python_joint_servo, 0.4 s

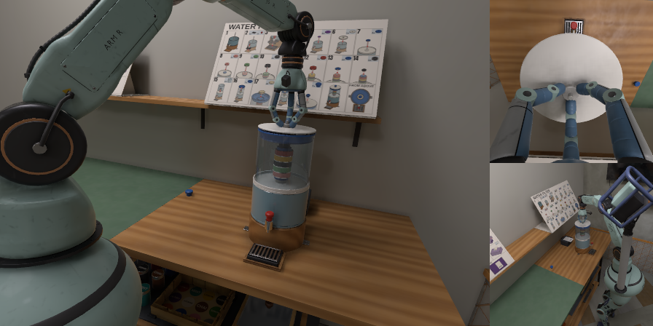R joints 31 29 71 2 77 -95, 490 -292 381, -1 -1 -100, 45 89 -1, 21, tips 0 -19 145, 15 8 145, -16 8 145. Torso joints 314. Base. Camera -274 -437 484, 90 32 -29, 35 -94 5
arm.servo_j([0.543, 0.499, 1.237, 0.032, 1.336, -1.653])
arm.gripper.move(0.021)
arm.move_thumb(0.000, -0.019, 0.145)
arm.move_index(0.015, 0.008, 0.145)
arm.move_middle(-0.016, 0.008, 0.145)
torso.move(0.314)
base.move(0.000, 0.000, 0.000)

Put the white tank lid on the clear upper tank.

arm.servo_j([0.543, 0.501, 1.247, 0.032, 1.324, -1.652])
arm.gripper.move(0.026)
arm.move_thumb(0.000, -0.023, 0.146)
arm.move_index(0.019, 0.010, 0.145)
arm.move_middle(-0.019, 0.010, 0.145)
